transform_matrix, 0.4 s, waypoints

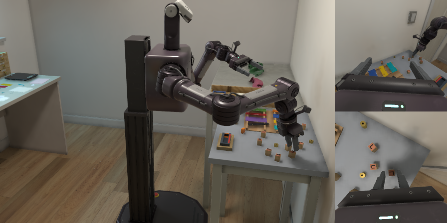R 595 -192 52, 28 15 -95, 46 -89 0, 33. L 451 196 271, 77 -56 -29, -61 -79 -9, 110. Base. Camera 262 -1491 708, -14 92 -37, 99 15 -1
right matrix: 0.844 0.459 0.279 0.595 0.435 -0.888 0.146 -0.192 0.315 -0.002 -0.949 0.052; gripper: 0.033
left matrix: 0.180 -0.610 0.772 0.451 -0.247 -0.788 -0.564 0.196 0.952 -0.089 -0.292 0.271; gripper: 0.110
base: 0.000 0.000 0.000

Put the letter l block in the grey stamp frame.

right matrix: 0.840 0.467 0.277 0.592 0.443 -0.884 0.148 -0.194 0.314 -0.002 -0.949 0.027
left matrix: 0.180 -0.610 0.772 0.451 -0.247 -0.788 -0.564 0.196 0.952 -0.089 -0.293 0.271
